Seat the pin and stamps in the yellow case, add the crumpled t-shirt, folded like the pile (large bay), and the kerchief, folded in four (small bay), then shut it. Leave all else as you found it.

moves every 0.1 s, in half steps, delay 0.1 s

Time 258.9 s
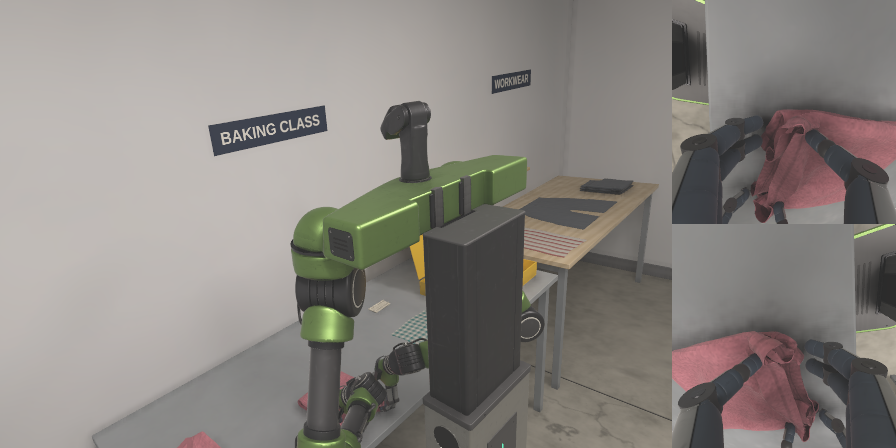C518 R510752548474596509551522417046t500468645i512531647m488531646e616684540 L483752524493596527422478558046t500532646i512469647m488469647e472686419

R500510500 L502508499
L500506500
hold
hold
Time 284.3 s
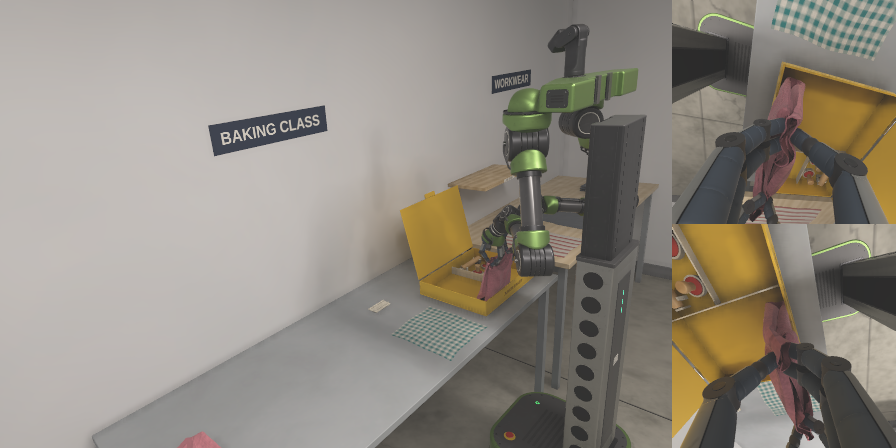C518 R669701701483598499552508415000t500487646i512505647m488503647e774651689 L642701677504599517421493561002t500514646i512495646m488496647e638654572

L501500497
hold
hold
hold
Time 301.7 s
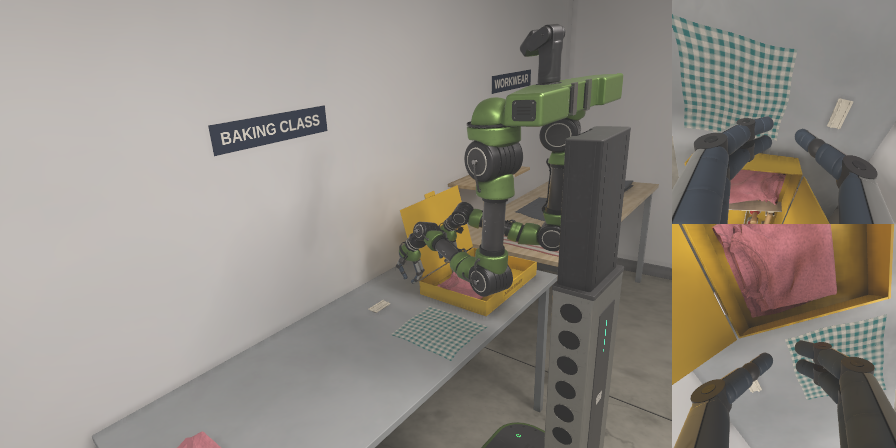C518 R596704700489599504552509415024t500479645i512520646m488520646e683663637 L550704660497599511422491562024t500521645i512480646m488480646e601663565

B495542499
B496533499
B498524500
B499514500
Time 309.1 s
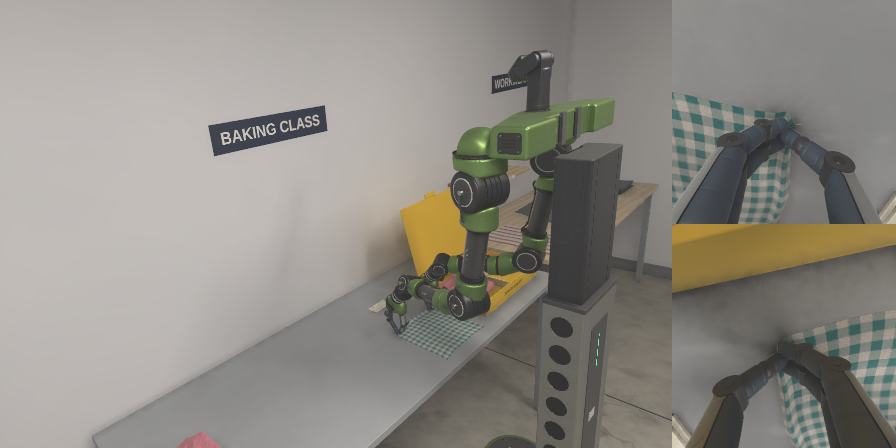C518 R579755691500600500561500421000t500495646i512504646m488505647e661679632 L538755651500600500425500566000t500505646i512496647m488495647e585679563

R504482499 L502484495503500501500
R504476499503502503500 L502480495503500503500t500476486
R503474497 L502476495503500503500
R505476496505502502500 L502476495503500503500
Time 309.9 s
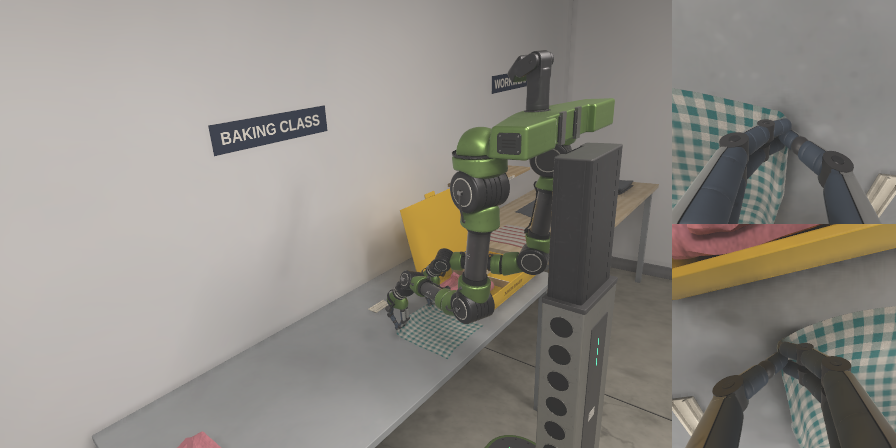C518 R580748691497600503560505420000t500495645i512504646m488505647e664679630 L538748650497600504425495566000t500503645i512499646m488495647e587679558

hold
hold
hold
R505478496506500504500 L503478497506500504500
R508458493510500509500 L505458492512500509500
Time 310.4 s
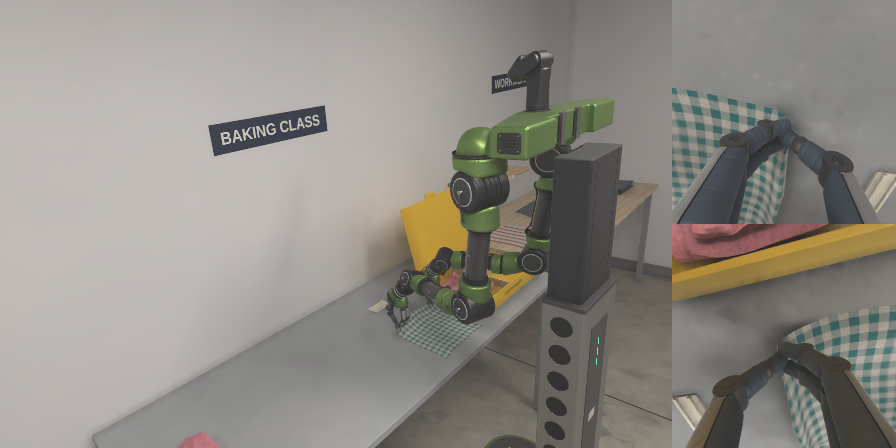C518 R580747691496600504560505420000t500495645i512504646m488505647e665679629 L538747650496600504425494566000t500503645i512499646m488495647e587679558

R516444486514500514500 L515444484515500512500
R522444477514500514500 L523444475515500512500
R530448470513500512500 L529448468515500512500
R533452467513500512500 L530452466515500512500
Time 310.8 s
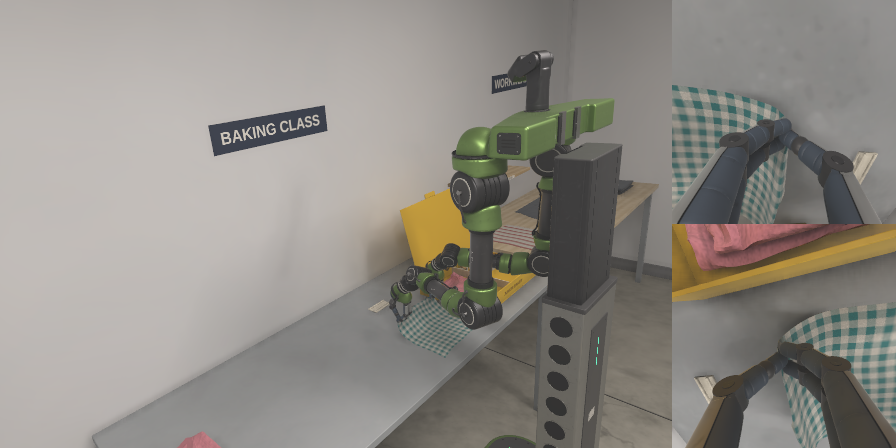C518 R583737688488599512559517421000t500495645i512504646m488505647e674680624 L541737647489599513426483565000t500503645i512499646m488495647e592680548

R534456464513502512500 L533458462514498510500
R537460461513502512500 L536460459512498510500
R540466458511502513500 L539466456512498510500
R543470455511500513500 L542470453514500510500
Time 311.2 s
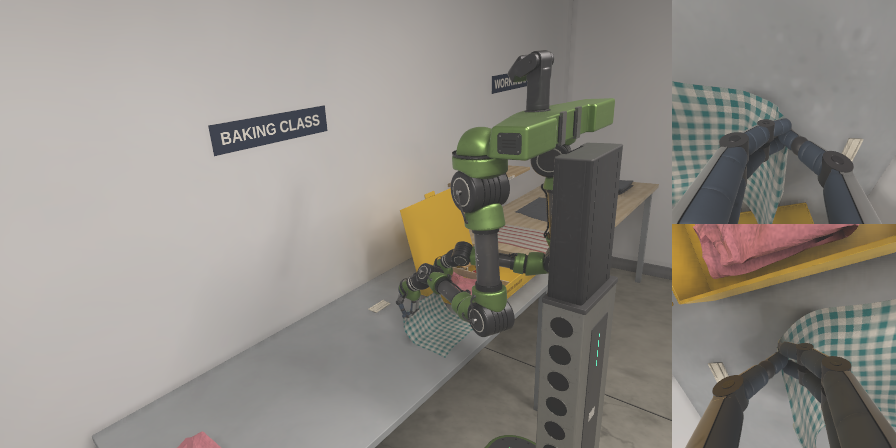C518 R589730682481596519557527422000t500495645i512504646m488505647e686679618 L547730641483596521426473562000t500503645i512499646m488495647e595678535

R546476451511500513500 L544476452514500510500
R547482449510500511500 L546482449514500510500
R549488448510502511500 L547488449514498510500
R549492448510502511500 L549492446513498508500
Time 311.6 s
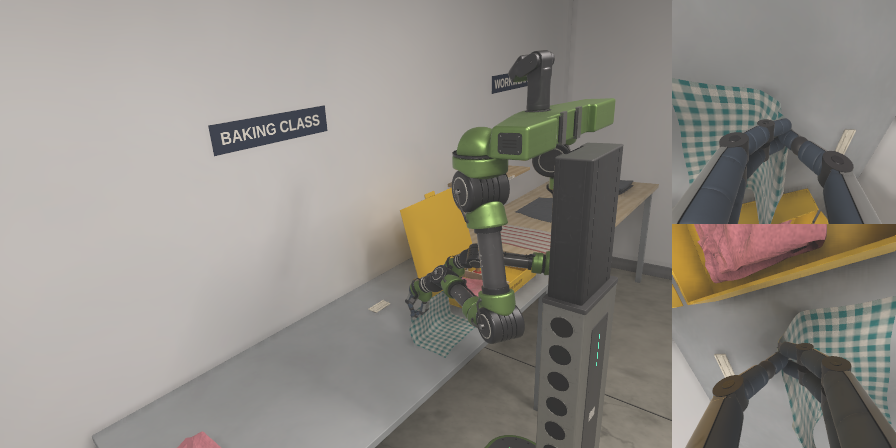C518 R597726673474593525554536424000t500496645i512504647m488505647e700675613 L555726632477593529428464559000t500503645i512499646m488495647e596675521

R549498448510502511500 L547498447512498509500
R549504448509500512500 L547504449511500507500
R547510449508500510500 L547510449511500507500
R548516451508500510500 L547516449511500507500
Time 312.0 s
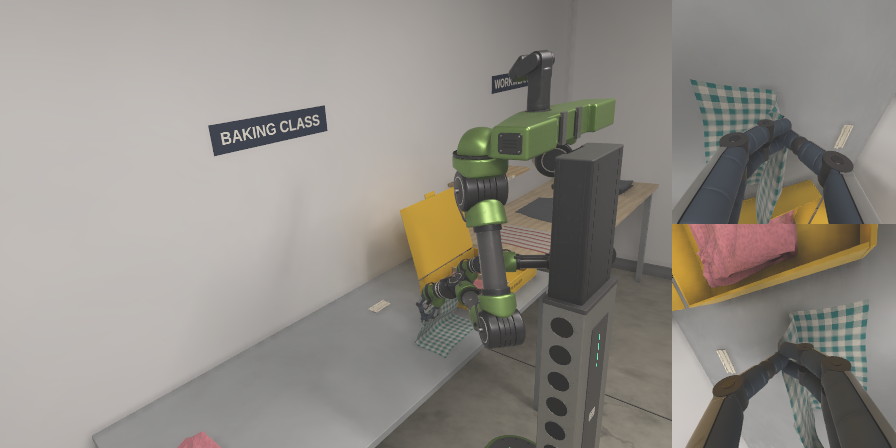C518 R604726666468590530552543426000t500496645i512504647m488505647e711671614 L562726625473590535429457556000t500503645i512499646m488495647e592671512

R546522451507502508500 L544520450509498507500
R545528454507502508500 L542526453508498505500
R541532455507502508500 L539532456508498505500
R540536458507502508500 L538536459510500505500
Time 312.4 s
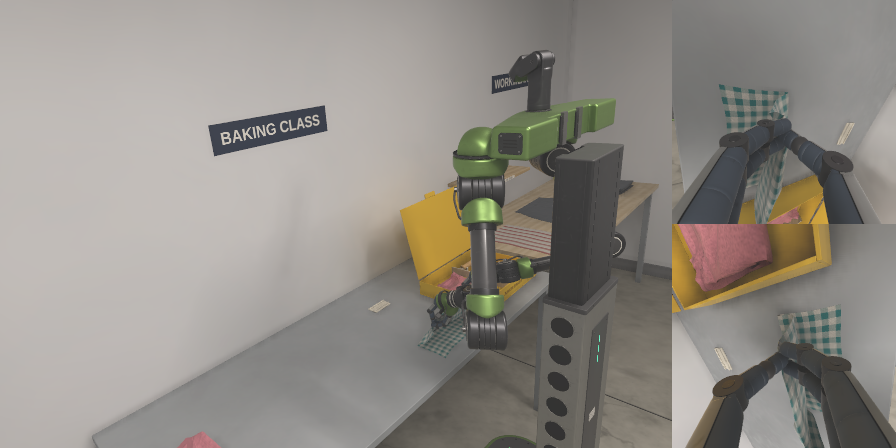C518 R613730656463586535548550428000t500496645i512504647m488505647e723665626 L571730615469586540431450552000t500503645i512499646m488495647e576667505

R537540461505502509500 L534540460510500505500
R534544464505502509500 L533542462508498505500
R531548468507500508500 L528548466508498505500
R528550471506500506500 L526550472508498505500
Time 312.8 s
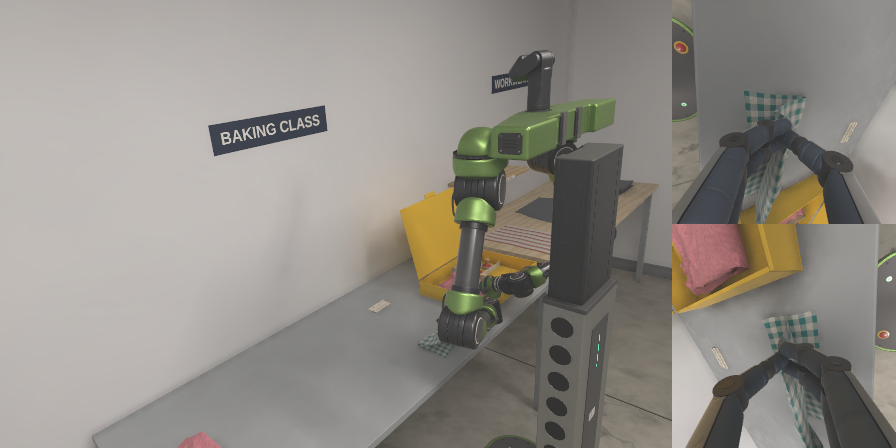C518 R618738650459582539545555430000t500496645i512504647m488505647e722664643 L577738609465582545432445549000t500502645i512499646m488495647e562666512

R525554476506502506500 L523554475508498505500
R520552480506502506500 L520552478506498504500
R514536486 L512536485503500503500
R508518493 L505518492
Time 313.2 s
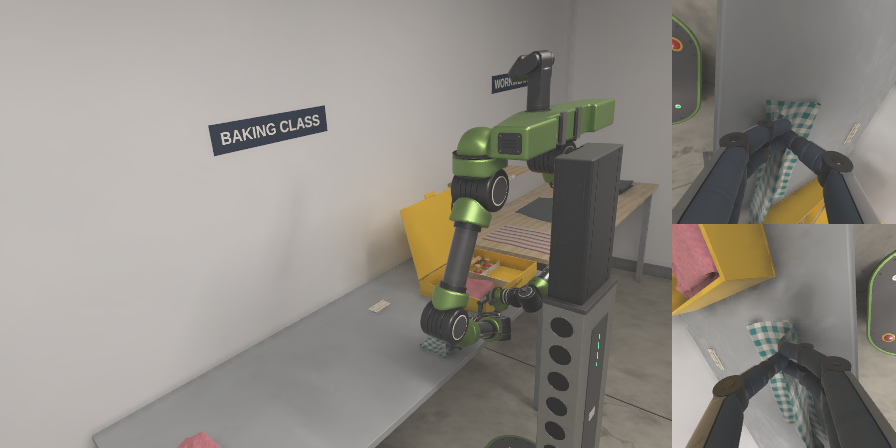C518 R622746647456579542542560432000t500496645i512504647m488505647e714666653 L580746606463579548434441546000t500502645i512499646m488495647e557668520

hold
hold
hold
hold
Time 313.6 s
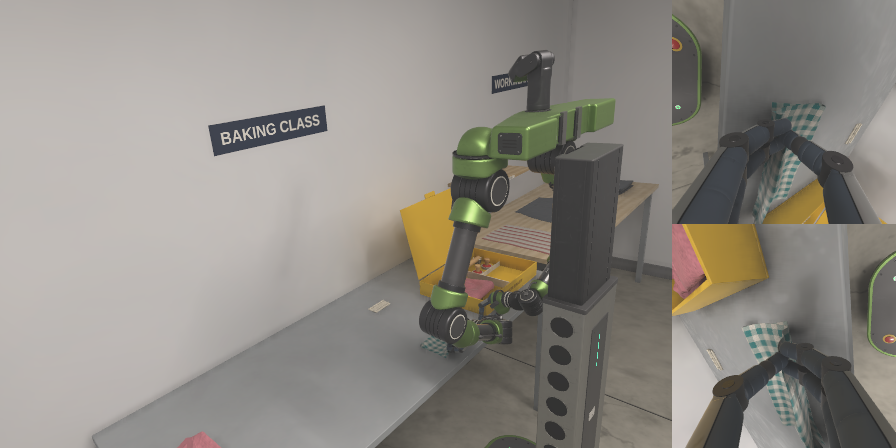C518 R622747646456579542542560432000t500496645i512504647m488505647e711666654 L580747605463579549434440546000t500502645i512499646m488495647e556669523

R498474505499500498500 L493476505498500501500
R492446513499500496500 L487452511496500499500
R483422523496500495500 L477432523493500498500
R474414533494500494500 L469424532492500495500
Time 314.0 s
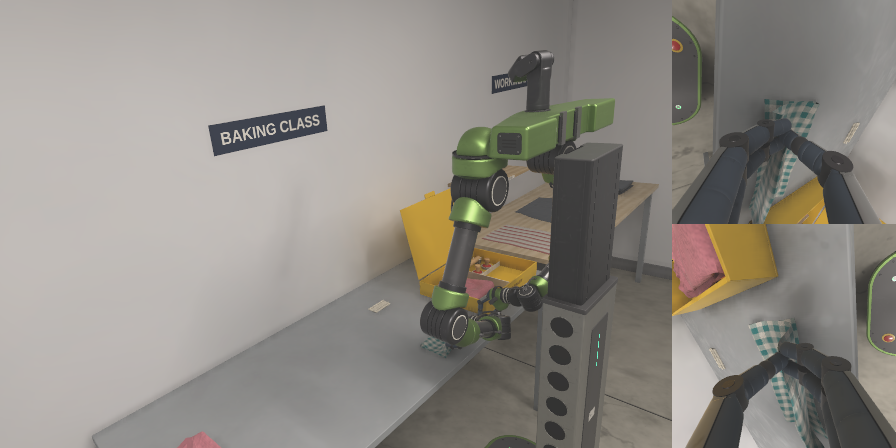C518 R621740648457580541543558431000t500496645i512504647m488505647e717664651 L579741607463580547434442547000t500502645i512499646m488495647e558667517

R464416543493498492500 L460424542491502493500
R457420552490498491500 L455426546490502491500
R450428561490498491500 L448434555488502491500
R440434570490498491500 L440440564488502491500
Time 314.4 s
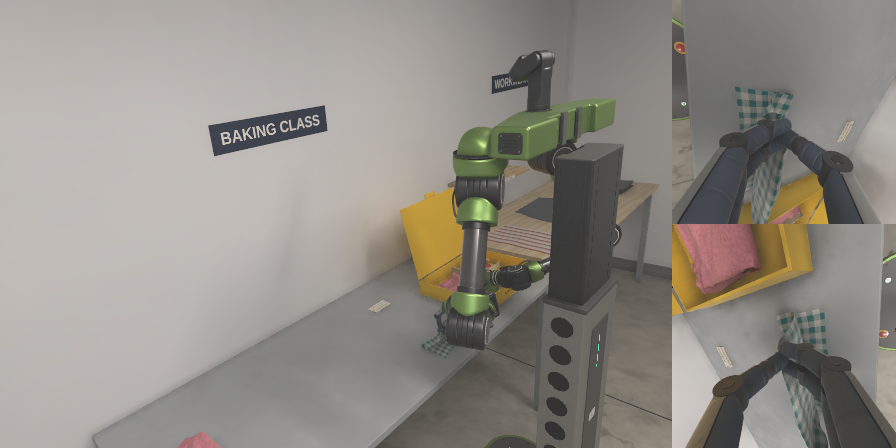C518 R614727655462585536547551428000t500496645i512504647m488505647e725664628 L572729615468585541431449552000t500502645i512499646m488495647e574666505

R442450570491498493500 L441454562491502493500
R450464561494498494500 L448466555494502494500
R459476551494498496500 L457478545494502496500
R463480545496498495500 L461482540494502496500
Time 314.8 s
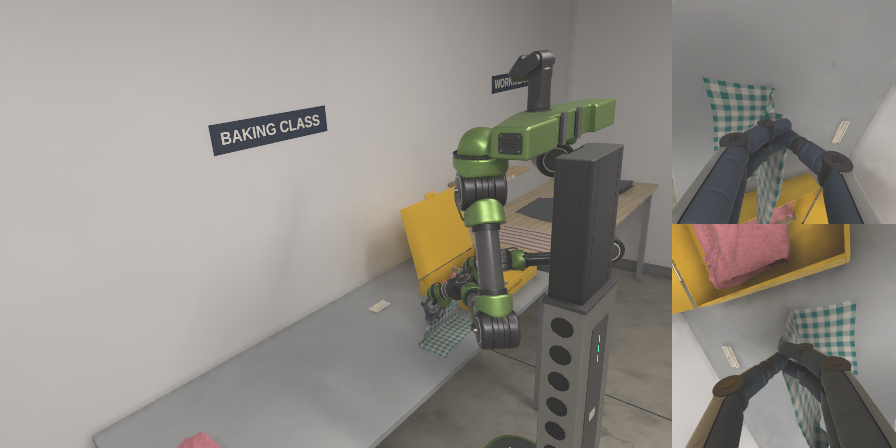C518 R605721665466589531550544426000t500496645i512504647m488505647e715669614 L563723624473589536429456555000t500503645i512499646m488495647e590670509

R466490542496498495500 L466490536496502495500
R469500539496498495500 L469498531497500497500
R471510536 L472504527497500497500
R472512536497500497500 L472508527497500497500
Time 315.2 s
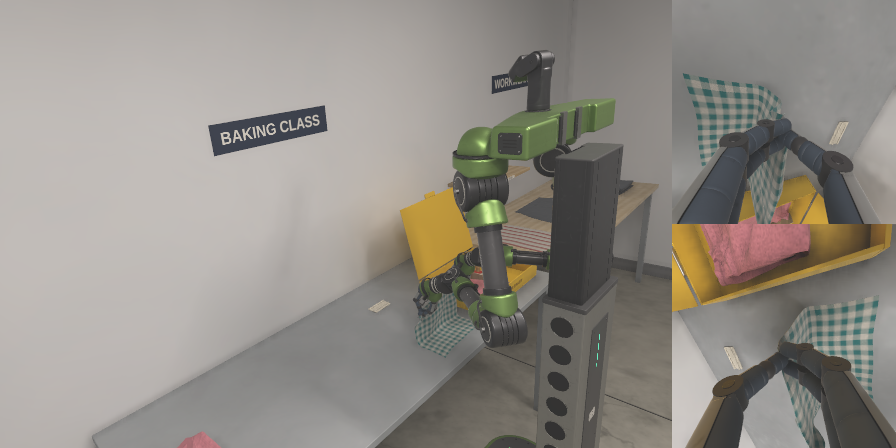C518 R599721671469591527552541425000t500496645i512504647m488505647e706673612 L558723630475591534428459556000t500503645i512499646m488495647e594673516

R476518534 L475512524497502497500
R477520532499500498500 L477516523
R479524529499500498500 L480518520497500499500
R480526526499500498500 L481520518
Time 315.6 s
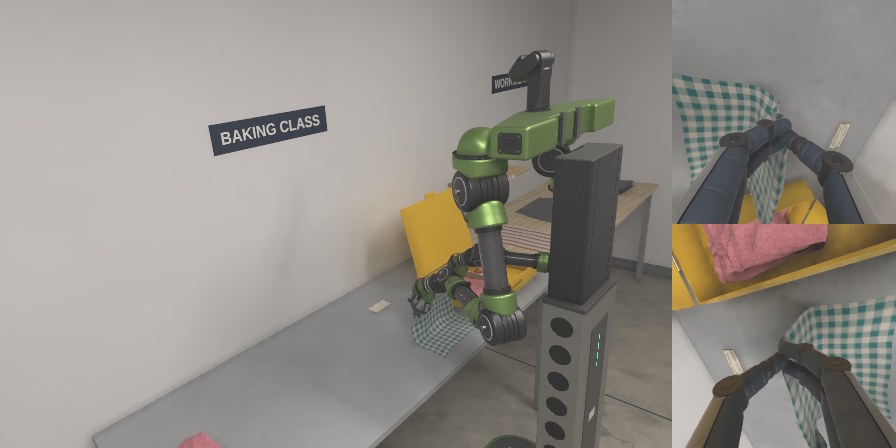C518 R595725676470592526553539424000t500496645i512504647m488505647e699675612 L554726634477592533428462558000t500503645i512499646m488495647e596675522

R483522523 L483518512
R487518517 L488516509
R492514513 L491514505
R495512510 L493512505
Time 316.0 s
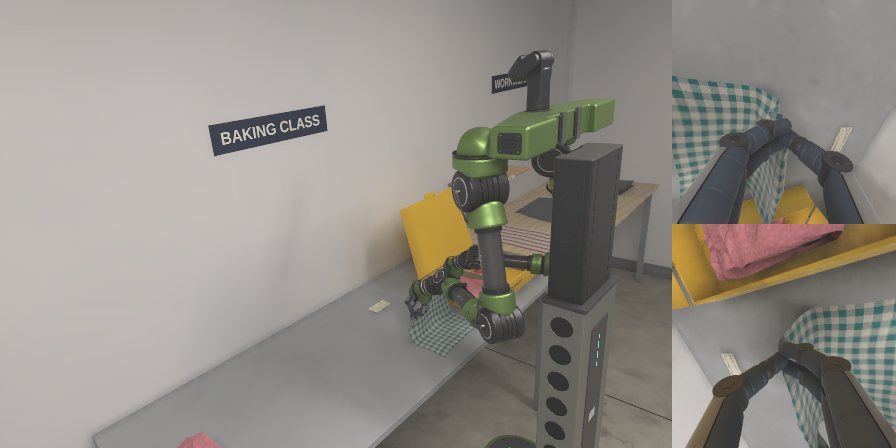C518 R592729679471592525553538424000t500496645i512504647m488505647e695676614 L552729636478592532428462558000t500503645i512499646m488495647e596676525

R501506504 L499504498
R509498495 L505496490501500502500
R515492488503500501500 L511490483
R518488485503500503500 L514490480503500503500
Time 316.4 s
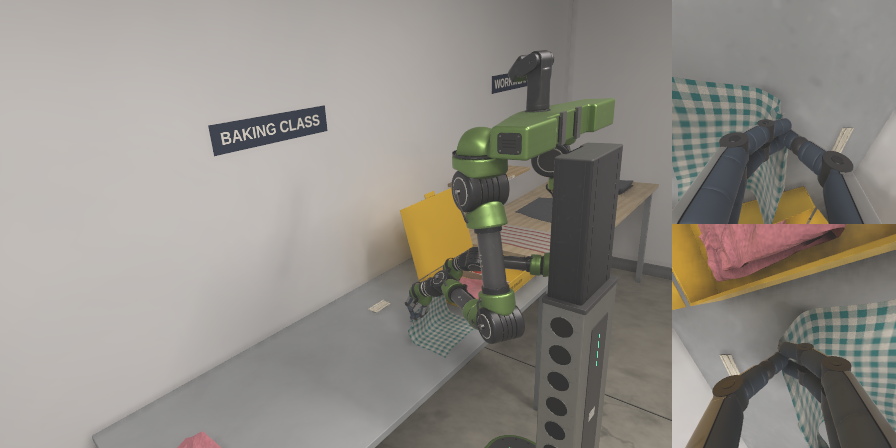C518 R593730679471592525553538424000t500496645i512504647m488505647e695676614 L553730636477592532428462558000t500503645i512499646m488495647e596676524

R527490475506500504500 L523492470504500505500
R538494463506502506500 L534496458506500506500
R546502451509502507500 L541502449509498507500
R551510447510502509500 L547510442510498509500
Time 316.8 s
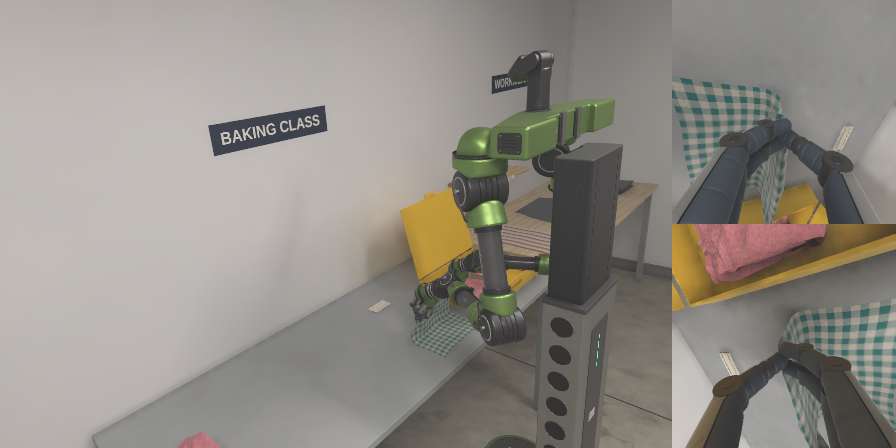C518 R598729673468590529551542425000t500496645i512504647m488505647e704673612 L558729630475590535429458556000t500503645i512499646m488495647e594673516

R552520445512502510500 L549520442512498510500
R550528446512502510500 L547528442512498510500
R547536449512502510500 L544536446512498510500
R546542451512502510500 L541540449510500509500
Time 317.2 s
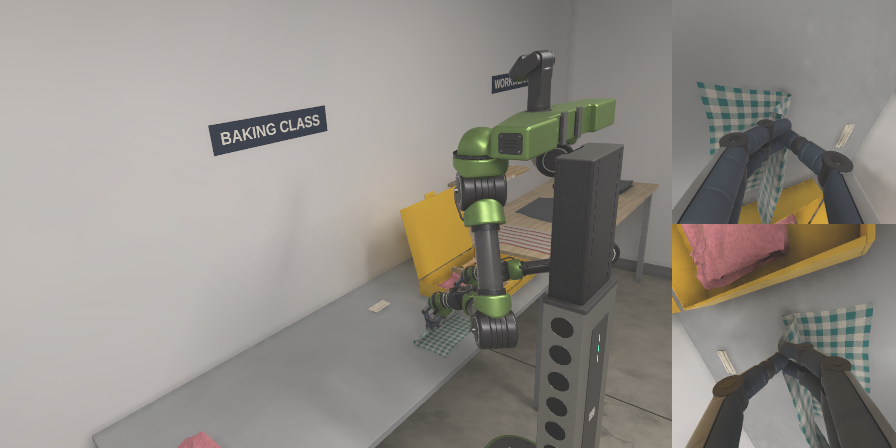C518 R607734663463586535548550428000t500496645i512504647m488505647e716669617 L567734620469586541431450552000t500502645i512499646m488495647e583669507

R541546455510502511500 L538546452510500509500
R538550459510500511500 L535550455512498509500
R534554464510502511500 L531554461512498510500
R531556469512502509500 L526556467512498510500
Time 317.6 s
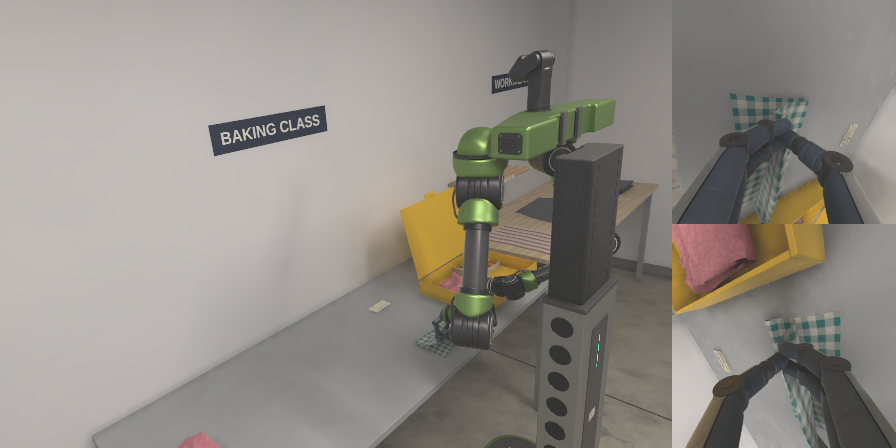C518 R613742656458581541543558431000t500496645i512504647m488505647e720667631 L573742613464581546433443548000t500502645i512499646m488495647e569668511

R522542479509502507500 L518542479
R514524491
hold
hold
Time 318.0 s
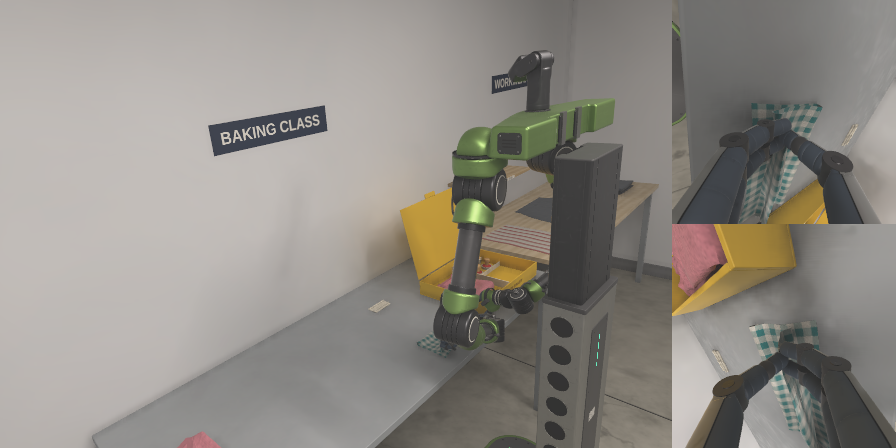C518 R616748653455578544541562433000t500496645i512504647m488505647e717668638 L575748611461578549435439545000t500502645i512499646m488495647e564669517

L499500496
R502500499 L499500496
R505506496 L502508493503498501500
R512516491503500501500 L506516487503498503500
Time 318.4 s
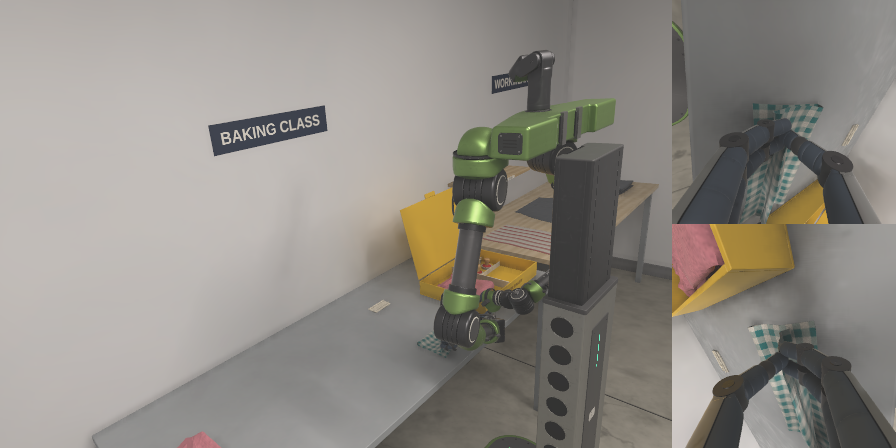C518 R616748653455578544541562433000t500496645i512504647m488505647e716668639 L576748610461578549435439545000t500502645i512499646m488495647e564669517

R515522488503500503500 L509522484504498505500
R517524488506502504500 L509522484504500505500
R515522488 L507520485506500504500
R516518490505502502500 L506518487
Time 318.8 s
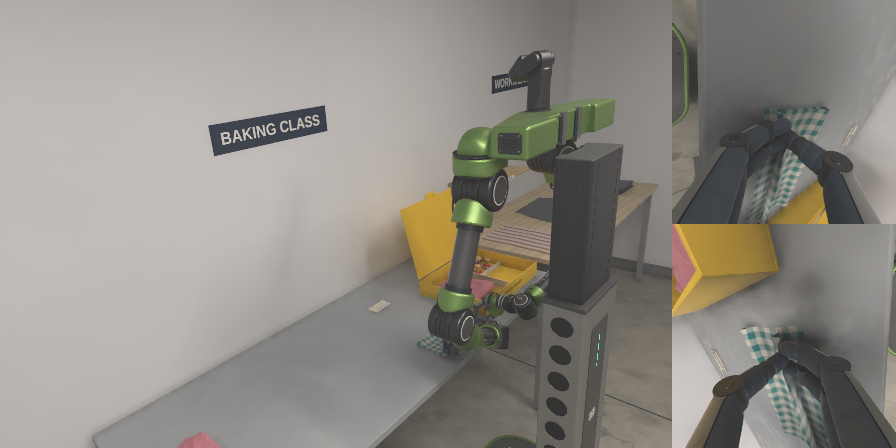C518 R618752651453575546539564434000t500496645i512504647m488505647e712669645 L577752608459575552436436543000t500502645i512499646m488495647e561671523

L505512490503498503500
R508506497
hold
hold
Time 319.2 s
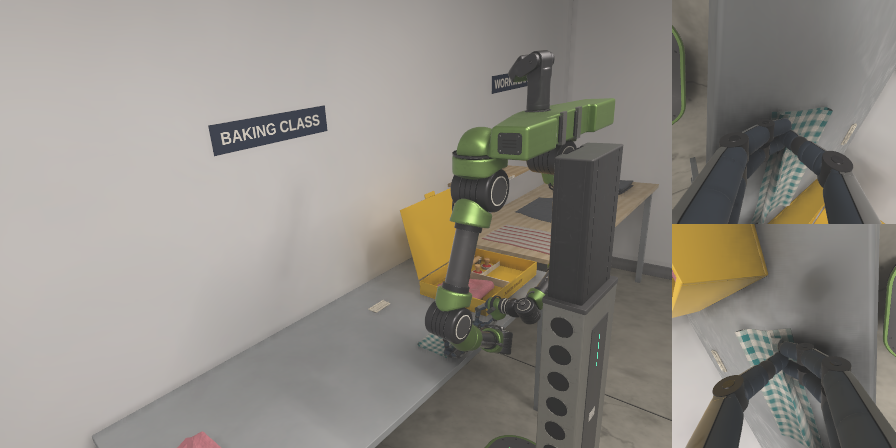C518 R619753650452574547538566435000t500496645i512504647m488505647e709669647 L578753607458574553437434541000t500502645i512499646m488495647e561671526

hold
R504498501m500480490
Rt500516491i500487493m500486493 L499498496t500485490i500509494m500514492
R506496500t500501497i500501497m500500497 L500498494t500501497i500496499m500500497
R506496498t500487500i500512499m500512499 L502496493t500514500i500485501m500489499
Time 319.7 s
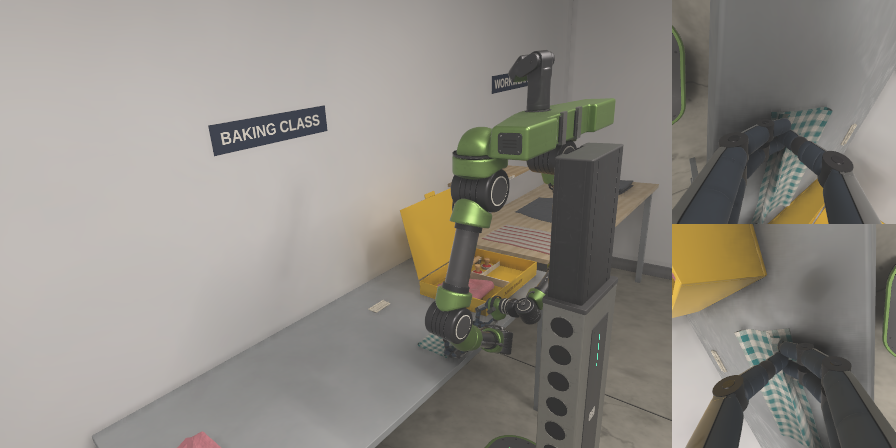C518 R619753650453574547538566435000t500496644i512505646m488505647e709669648 L578753607458574553437434541000t500503644i512497645m488494647e561671526

R508496497t500484501i500514500m500513500 L504496492t500517502i500484502m500487500
R506496494t500483502i500514501m500514501 L505496492499500498500t500517502m500487500
R505496492t500492501i500507501m500507501 L506496494t500508501i500493500m500493500
R505494492497500499500t500498500 L508494493497500499500i500497500m500498500
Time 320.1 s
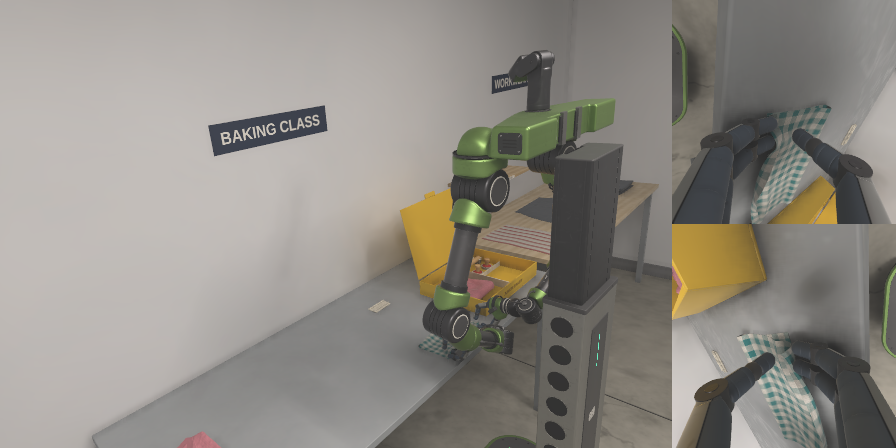C518 R621752649453574547538566435024t500479646i512519646m488519647e708669650 L579752606458574552436435542022t500521645i512483647m488481646e559671527

R507492491 L507492491497500497500i500498500
R507488491497500497500 L507488491495502498500t500499500
R507482491496498495500t500501500m500499500 L506482494494502496500
R504476494494498494500 L505474496494502494500
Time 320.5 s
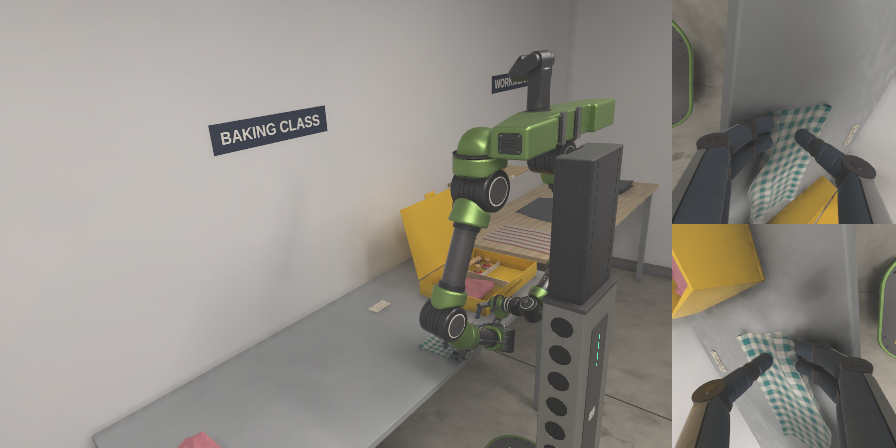C518 R622751648454576546540564434023t500479645i512520646m488519647e709668653 L580751604460576551436437544022t500520645i512481647m488481646e557670527

R501464497491498493500 L501466497491502493500
R498458501490498491500 L498458501489502493500
R499466503 L499468503492502495500
L500482500
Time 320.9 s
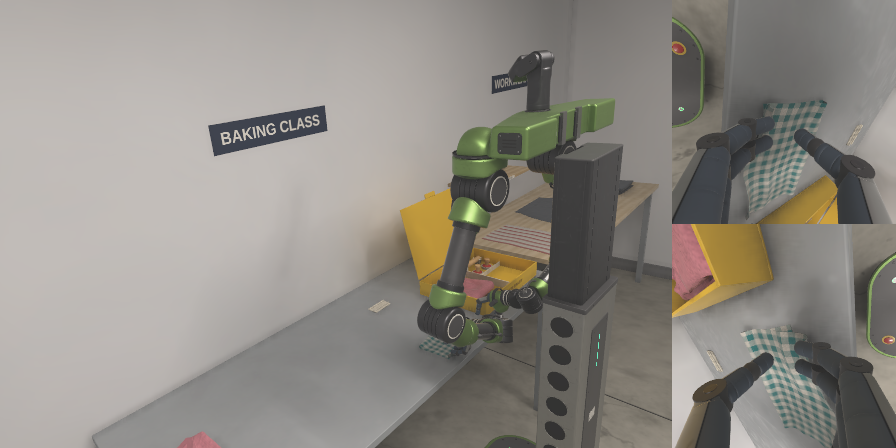C518 R622745647458581541543558431022t500480645i512520646m488519647e715665652 L580745604463581546434443548022t500520645i512481647m488481646e555668521

hold
hold
hold
hold
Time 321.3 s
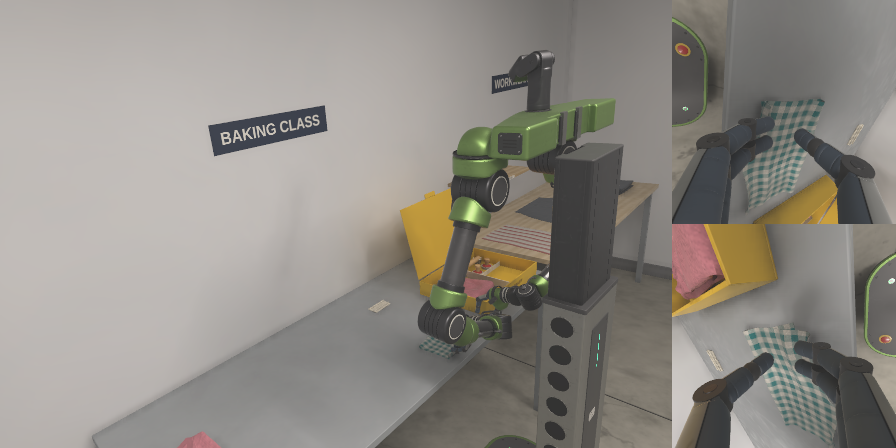C518 R622744648458581541544558431022t500480645i512520646m488519647e716665651 L580744604464581546433443548022t500520645i512481647m488481646e555667521

hold
R499500498
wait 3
R511484507490504502500 L488502513t500501500i500499500m500499500
R522470513482508502500 L477506525498500501500
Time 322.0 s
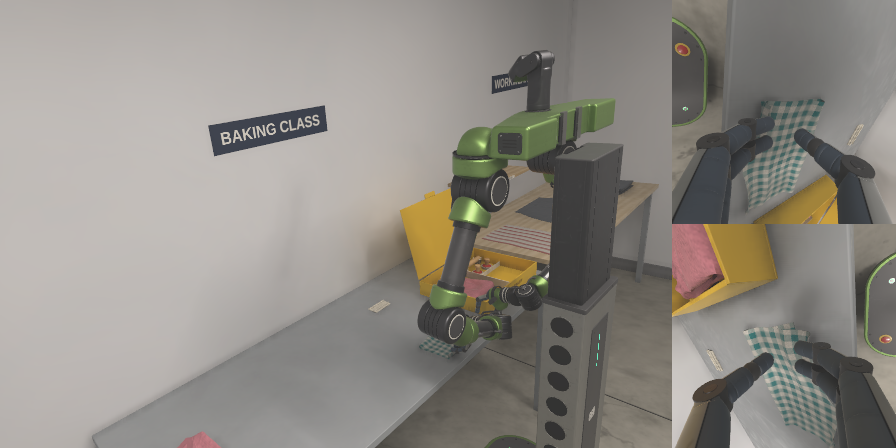C518 R622744648458581540543557430022t500480645i512520646m488519647e717665651 L580744605464581546434443548022t500520645i512481647m488481646e556667520

R531458516476510504500 L468510535499498503500i500499500
R534456517474510505500 L470512534
R534456517474512505500 L477516525499500503500
R533456520474512505500 L486522514
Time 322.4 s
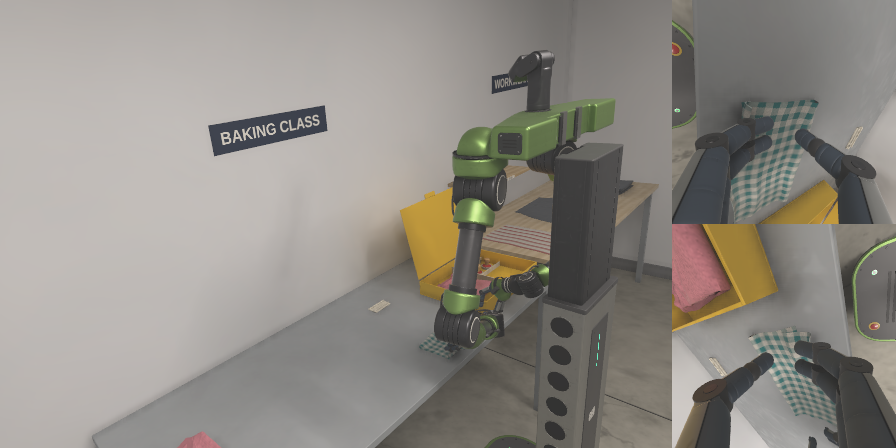C518 R627737650458585531538548421022t500480645i512520646m488519647e726660647 L575746610463581545434443548024t500521645i512480647m488480646e564668515

R530462519478510504500 L494524506
R528470518482508504500 L497522503
R525478516484506504500 L498518501
R525488516486504503500 L501512497
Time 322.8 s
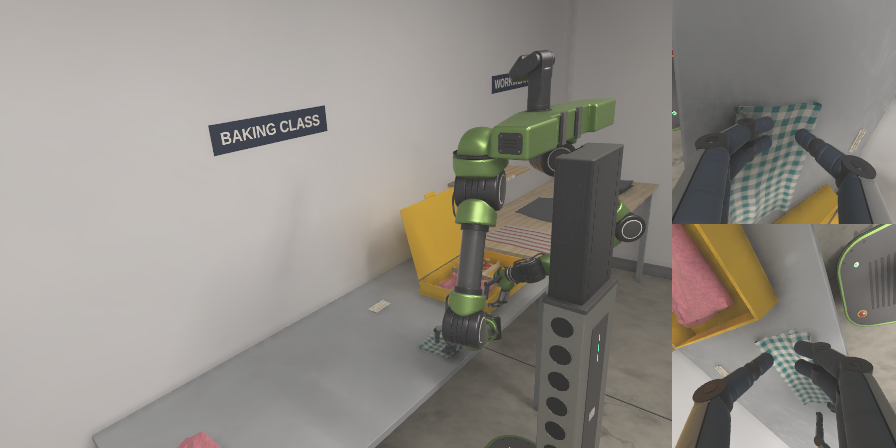C518 R633731653458588521532536412022t500480645i512520646m488519647e739652616 L574750612463581545434443549024t500521645i512480647m488480646e569670515

R524492519 L504506492
R516494515494502502500 L507502491
R512494515499502503500 L507500491
R507494512 L504500494
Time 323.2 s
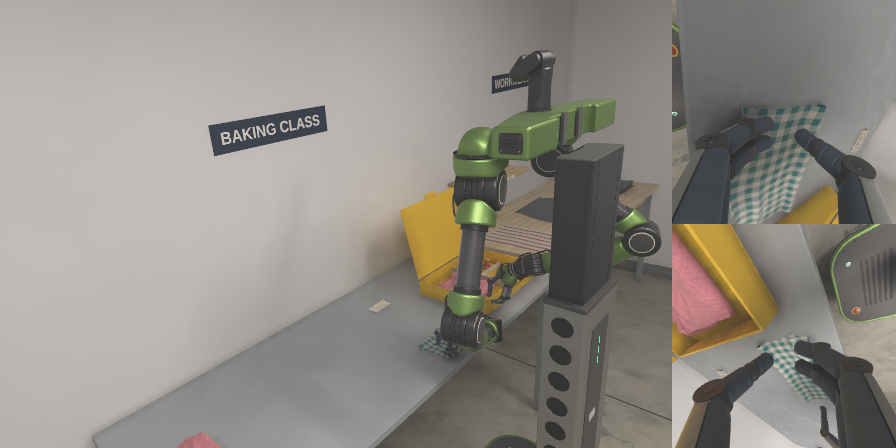C518 R636730655458589518530532410022t500480645i512520646m488519647e730650588 L575751610463581545434443549024t500521645i512480647m488480646e568670516

hold
hold
hold
hold
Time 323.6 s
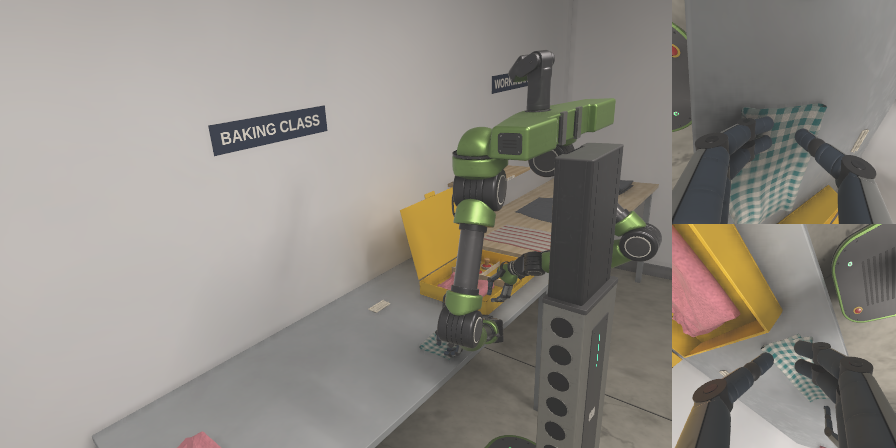C518 R637730657458589518530533410022t500480645i512520646m488519647e724650579 L575751610463581545434443549024t500521645i512480647m488480646e566670516

hold
R500490500e497490497 L500490500e500490500
R500476500e497474497 L500474500e500474500
R500460500e497460499 L500460500e500460500
R500460500e500458500 L500460500e500458500
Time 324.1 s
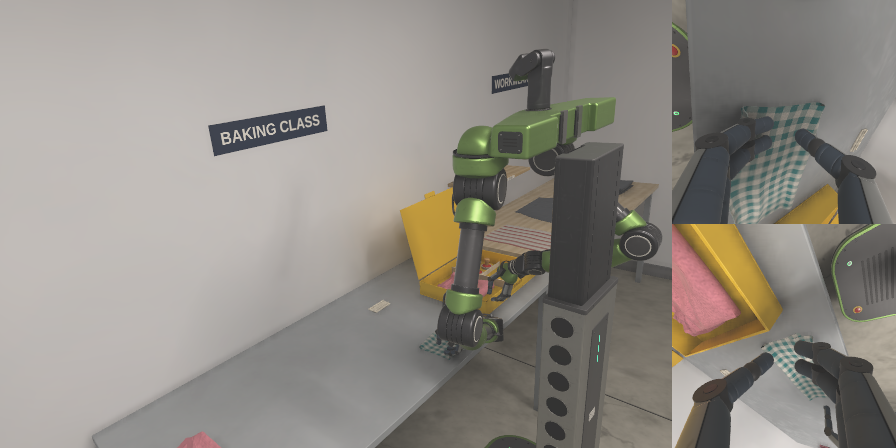C518 R637728657458589518530533410022t500480645i512520646m488519647e724648579 L575749610463581545434443549024t500521645i512480647m488480646e566668516

R500470500e500470500 L500470500e501470502
Re500484500
hold
hold
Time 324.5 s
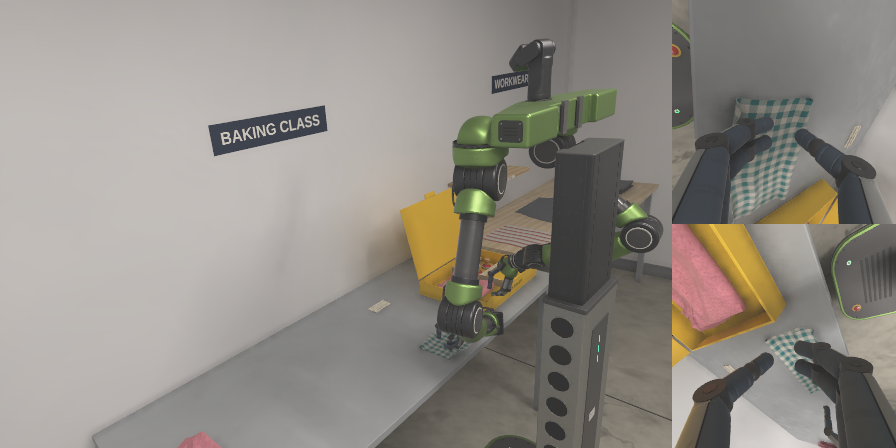C518 R637722657458589518530533410022t500480645i512520646m488519647e724643579 L575744610463581545434443549024t500521645i512480647m488480646e566662516

hold
L509496512501490491500
L518490521500482481500
L526486531501474474500
L527486533501472472500
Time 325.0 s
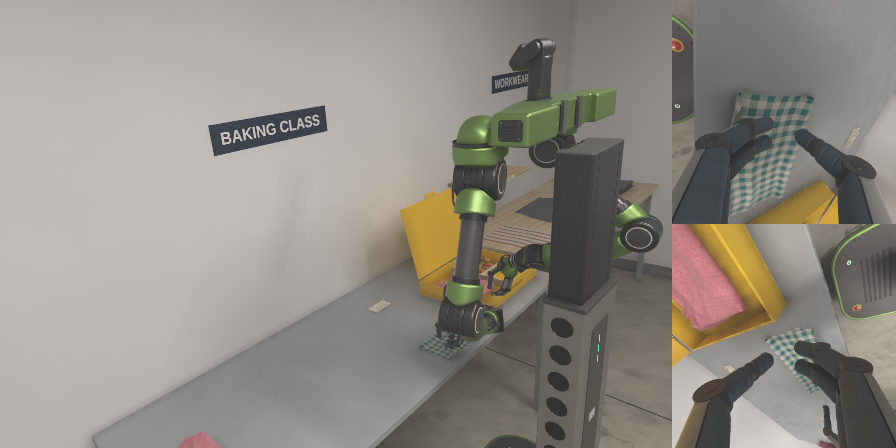C518 R637722657458589518530533410022t500480645i512520646m488519647e724643579 L577743612465584543427447544024t500521645i512480647m488480646e569664518

L527488533499472473500
L527488533499472473500
L526486531499472473500
L526486531501472472500
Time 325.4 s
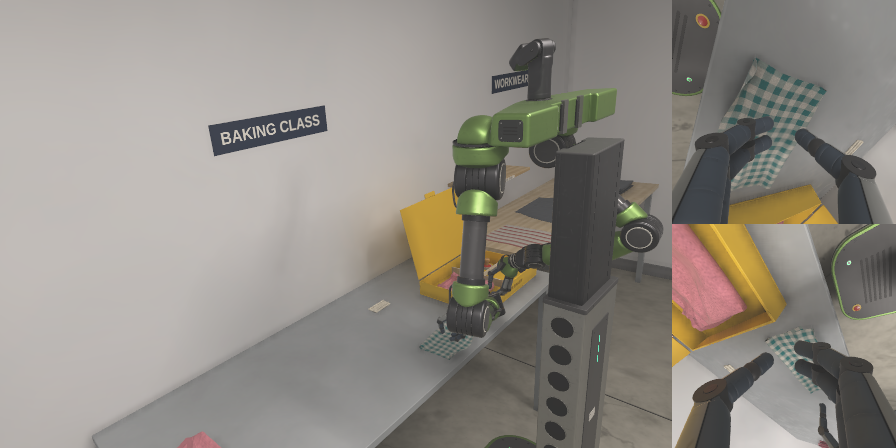C518 R637722657458589518530533410022t500480645i512520646m488519647e724643579 L581741617472588538415459532024t500521645i512480647m488480646e573666521

L526486531501474474500
L526488531499474475500
L526488531499472473500
L526486531499472473500
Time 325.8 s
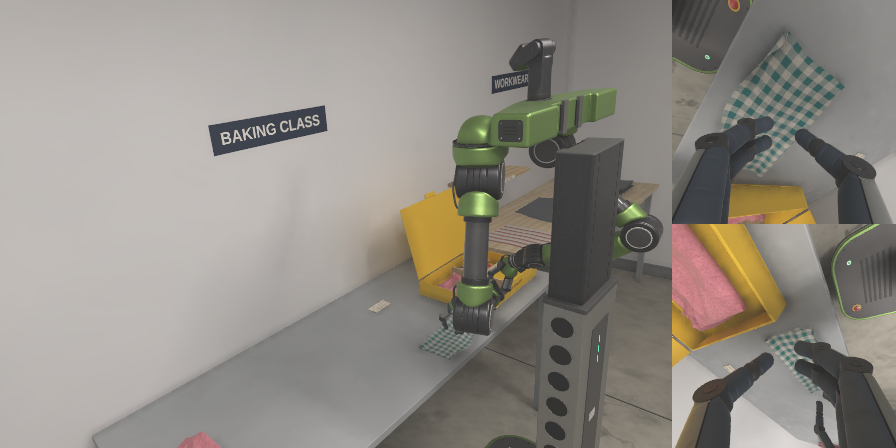C518 R637722657458589518530533410022t500480645i512520646m488519647e724643579 L587738623481592534404475515024t500521645i512480647m488480646e579668527

L526486531501472472500
L525488529501472472500
L525488529501472472500
L526490531499472475500
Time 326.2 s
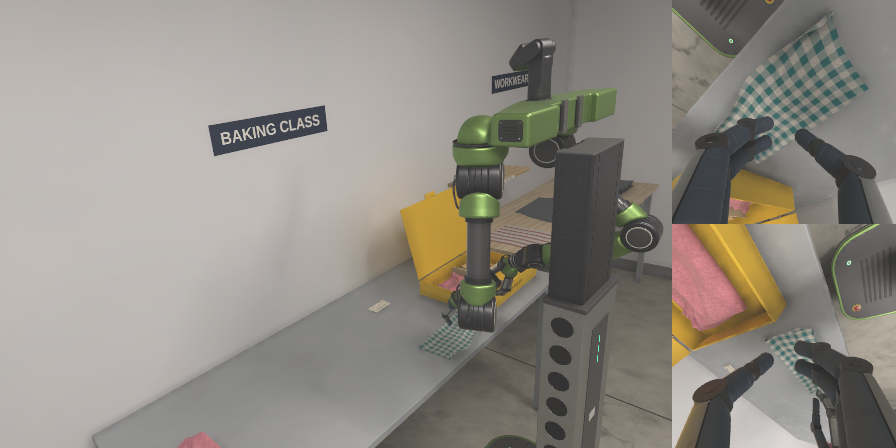C518 R637722657458589518530533410022t500480645i512520646m488519647e724643579 L592736628492595531400492498024t500521645i512480647m488480646e583670532

L528498541494470479500
L529506551490466484500
L529512557487462488500
L531514561486462490500
